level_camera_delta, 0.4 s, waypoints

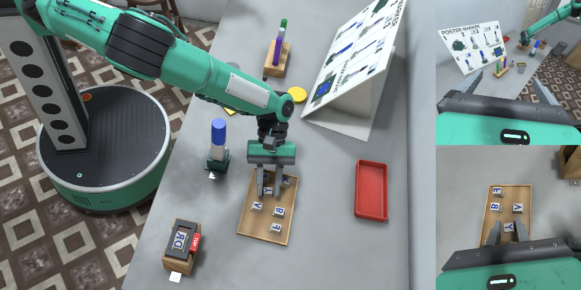R 134 897 482, -2 76 -65, -100 0 3, 31. L 58 567 1218, 31 45 -84, -94 4 -33, 110. Base. Camera 931, 1 83 56, 100 -1 0

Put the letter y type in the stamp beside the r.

R500503501500500500500 L500500501500500500500 B500500500
